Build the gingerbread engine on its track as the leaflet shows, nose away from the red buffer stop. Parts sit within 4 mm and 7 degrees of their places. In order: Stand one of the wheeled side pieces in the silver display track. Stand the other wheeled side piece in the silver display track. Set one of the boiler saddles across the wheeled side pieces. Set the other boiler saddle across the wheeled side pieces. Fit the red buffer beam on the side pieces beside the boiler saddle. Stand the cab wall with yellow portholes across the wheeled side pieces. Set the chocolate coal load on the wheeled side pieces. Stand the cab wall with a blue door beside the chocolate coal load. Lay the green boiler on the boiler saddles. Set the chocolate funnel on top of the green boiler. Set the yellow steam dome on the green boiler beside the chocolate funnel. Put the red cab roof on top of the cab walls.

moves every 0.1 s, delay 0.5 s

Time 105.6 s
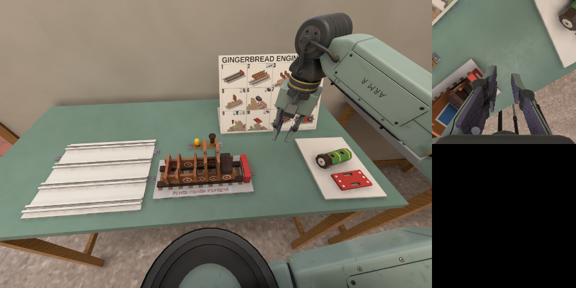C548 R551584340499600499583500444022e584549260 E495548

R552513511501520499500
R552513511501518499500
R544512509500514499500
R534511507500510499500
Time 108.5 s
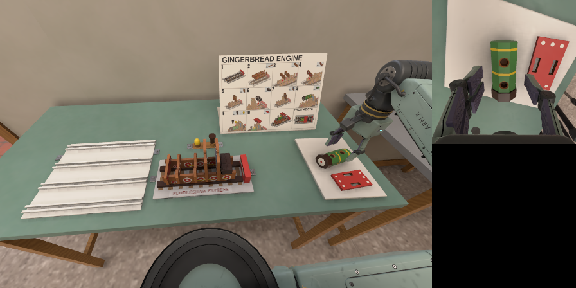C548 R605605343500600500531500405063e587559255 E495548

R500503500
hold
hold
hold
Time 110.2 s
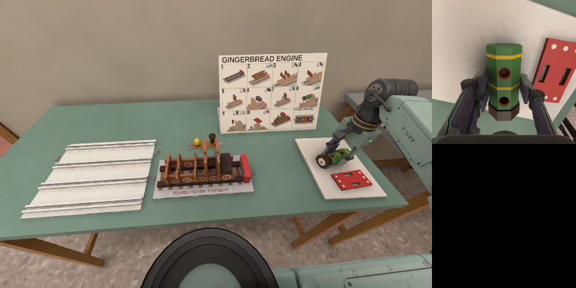C548 R605614343500600500532500405043e588563255 E495548

hold
R493495499
R483489498500501500500
R468484497
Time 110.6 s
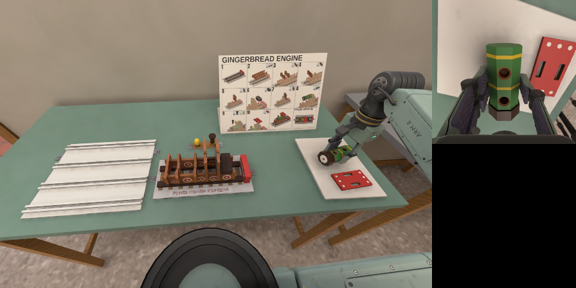C548 R605610343500600500532500405043e588561255 E495548

R457482495500502500500
R450481494500502500500
R448480494500503500500
R446480494499503501500
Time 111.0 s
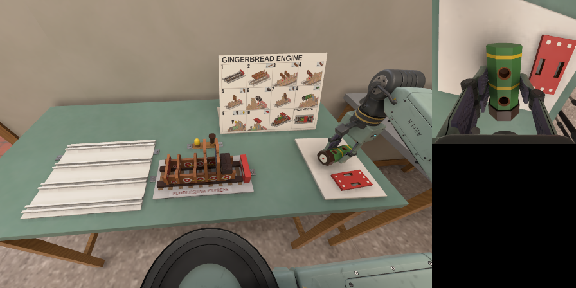C548 R603608342500600500531500405043e588561255 E495548

R447480494499503501500e495481501
R446480494500503501500
R448480494500503501500
R447480495500503501500
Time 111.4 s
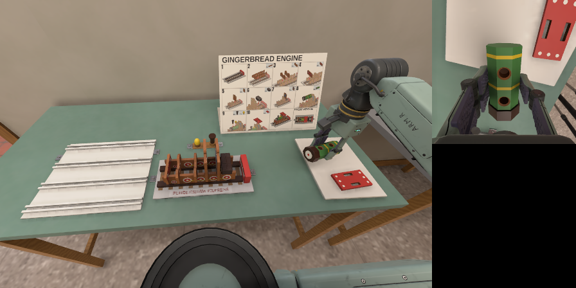C548 R586601341501600500529500404043e587557252 E495548

R447481495500503501500
R448480494500504501500
R446479494499504501500
R447480494499504501500e493490524
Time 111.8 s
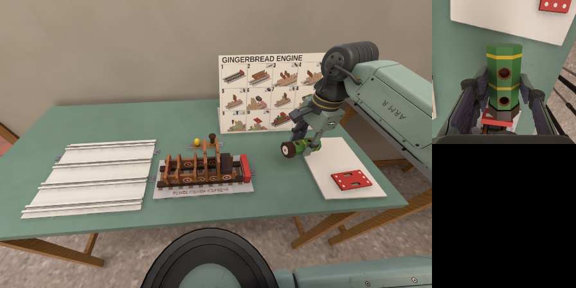C548 R564593338501600500525500403043e585549252 E495548

R446481495500503500500e495498531
R447482495500503501500e494500535
R447483494500503501500e489493534
R446486494500503501500e487496538
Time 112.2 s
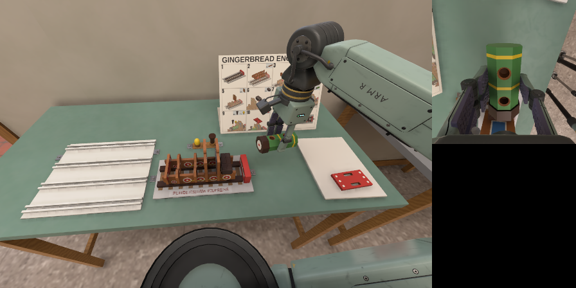C548 R542585336500600500520500402043e582542256 E495548

R445488494500503500500e483491539
R444489495500503501500e478482533
R444489494500503501500e474482535
R445490494500503501500e472491541
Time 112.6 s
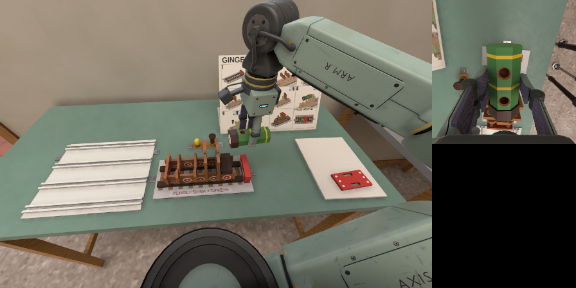C548 R523578334501600500516500401043e579539267 E495548

R448493495e472501546
R460512496500502501500e480507536
R474531497
R489546499
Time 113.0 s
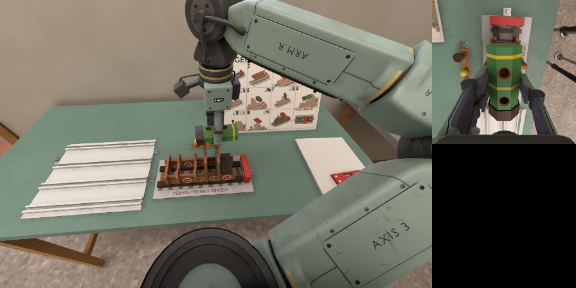C548 R498572331500600500511500401043e572534281 E495548

R497548500
R500541500
R501528500e505519507
R501515500e503520509
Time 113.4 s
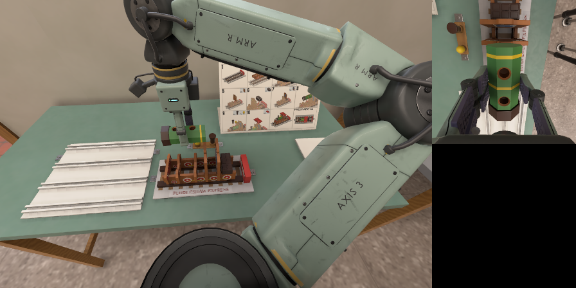C548 R479574329500600500507500400043e562532298 E495548

R500508500e502517508
R500504500500500500500e500509504
hold
hold
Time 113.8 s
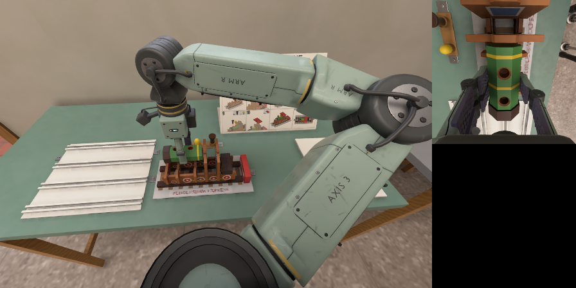C548 R477591329500600500507500400043e562538302 E495548

hold
R501503500
R502507499
R502510499
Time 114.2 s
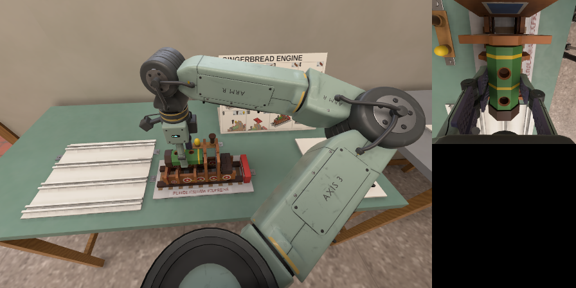C548 R477595329500600500507500400043e563545305 E495548

R501509500
R500507500
R500505500
R500502500500499500500
hold
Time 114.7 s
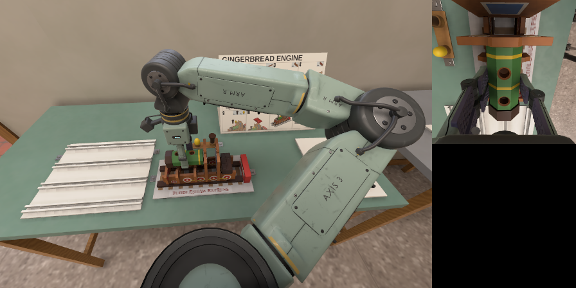C548 R477596329500600500507500400043e564545305 E495548

R500500500
hold
R500500500500500500514
hold
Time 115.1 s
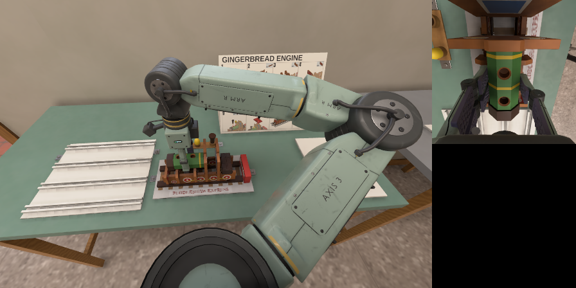C548 R477599329500600500507500400043e564547305 E495548

hold
hold
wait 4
R500498500
R500490500
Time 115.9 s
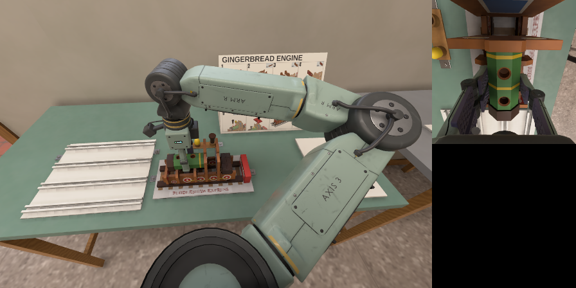C548 R477600329500600500508500400043e564547305 E495548

R500479500
R500464501
R502454505
R511462521
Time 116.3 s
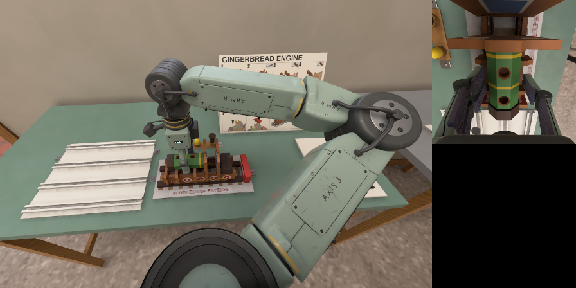C548 R477599329500600500508500400057e564547305 E495548

R520477538
R526492549
R526501551500501500500
R524515547
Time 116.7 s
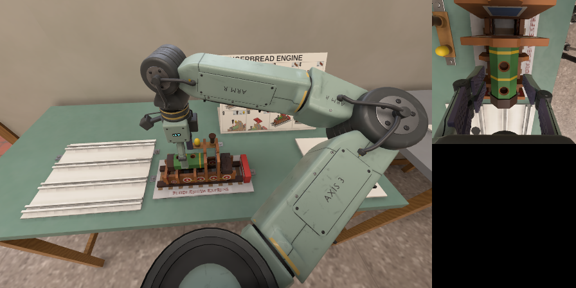C548 R478591329500600500508500400058e563544304 E495548

R521528542
R518539534
R514543527
R510538519
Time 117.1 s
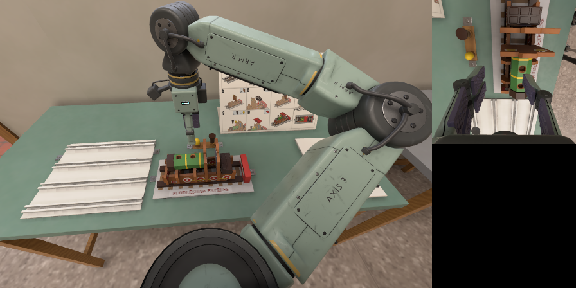C548 R484580342499600500508500400057e563542304 E495548

R506528513
R503517507
R502511503
R501505501
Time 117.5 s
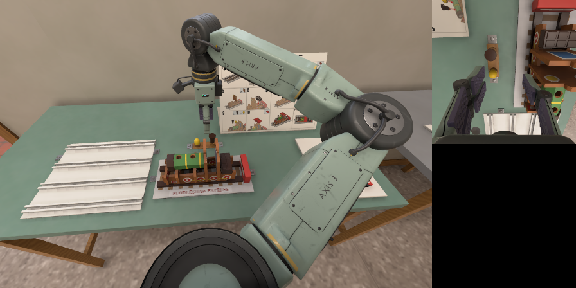C548 R493589359499600499507499400057e564550307 E495548

hold
hold
R499507500500500500486
R499515500
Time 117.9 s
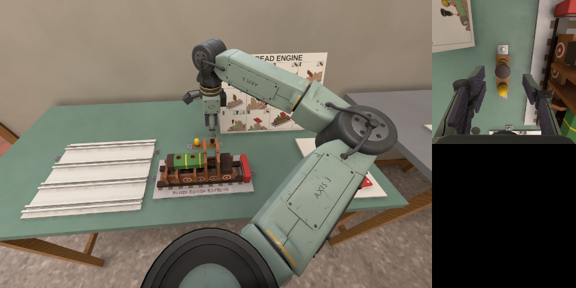C548 R496601365499600499507499400057e565556308 E495548

R500521500500500499500
R500520500
R500515500
R500509500
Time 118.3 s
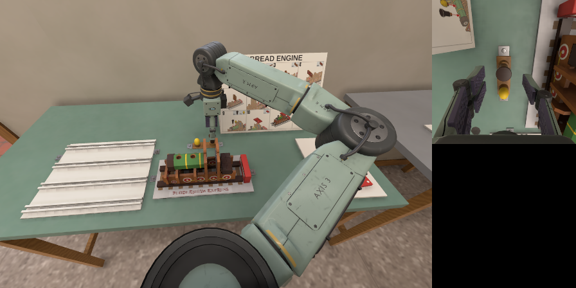C548 R497603365500600500507500400057e565557308 E495548

hold
hold
hold
R500500500500500500482
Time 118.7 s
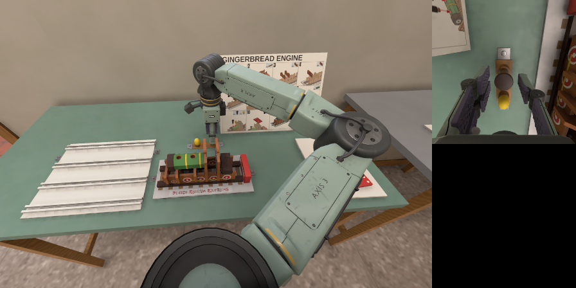C548 R496611365501600500507500400044e566560309 E495548

hold
hold
hold
hold
hold
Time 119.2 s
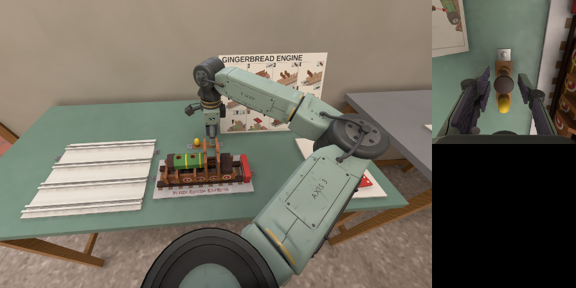C548 R497612365501600500507500400044e566561309 E495548

R500496500
R500490500
R500487500
R500489500
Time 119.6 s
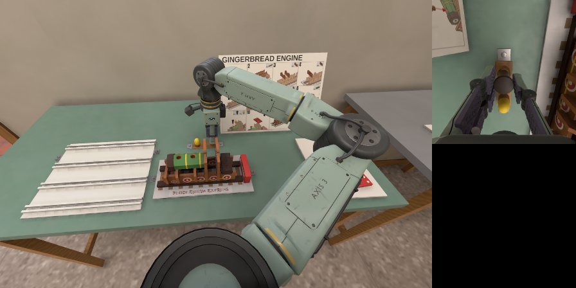C548 R497612365501600500507500400026e566561309 E495548

R500494500
hold
R500499500
hold
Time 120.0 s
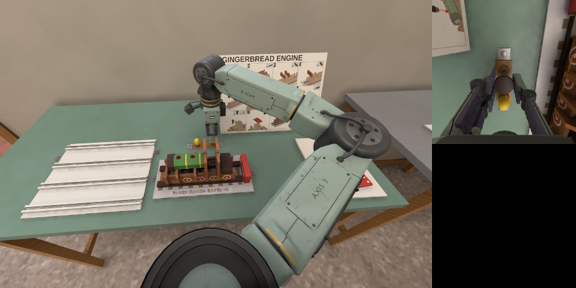C548 R496610365501600500507500400026e566560309 E495548

hold
hold
R498492497
R495481492
R490468484
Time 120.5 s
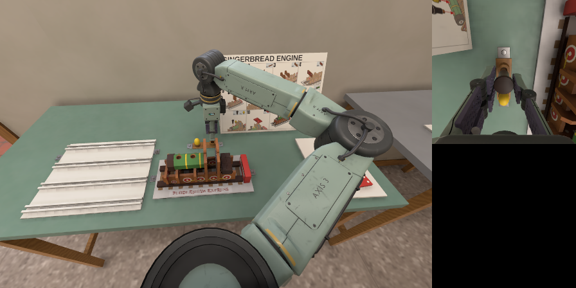C548 R496607365501600500507500400026e565559309 E495548

R485460477
R482455472
R480457470
R476468464
R472480457
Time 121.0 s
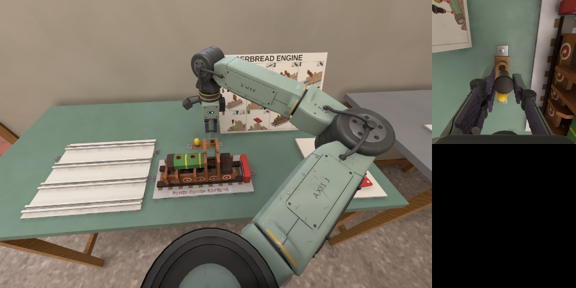C548 R496604364501600500507500400026e565557308 E495548

R470491453500499500500
R471497455
R478503466
R484507476
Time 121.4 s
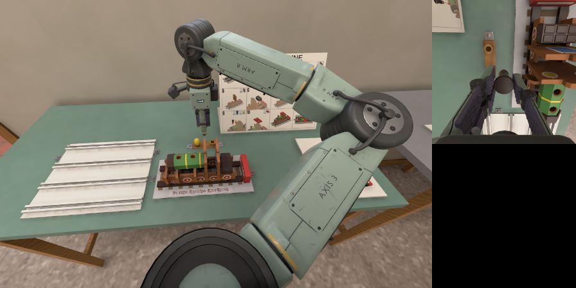C548 R489587353501600501507500400026e563547307 E495548

R491507486
R495505492
hold
hold
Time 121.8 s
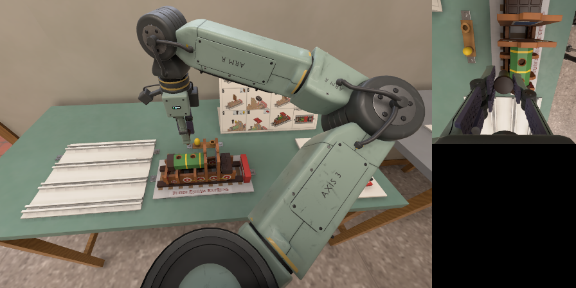C548 R477581336501600502508501400026e560540306 E495548

hold
R499505500499500501500
R499509500
R499511501499500500500
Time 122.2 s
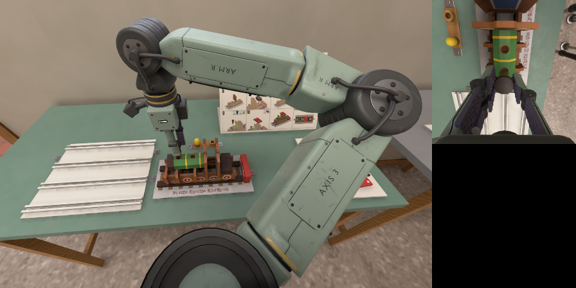C548 R473583328501600501508501400026e558539307 E495548

R500510500
R500507500
R500505500
hold
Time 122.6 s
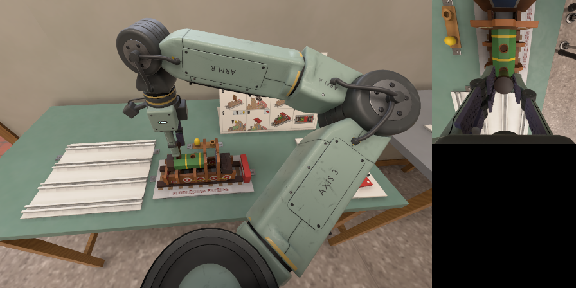C548 R472584328500600500508500400026e559540307 E495548

R500501500
hold
hold
R500501500500500500516
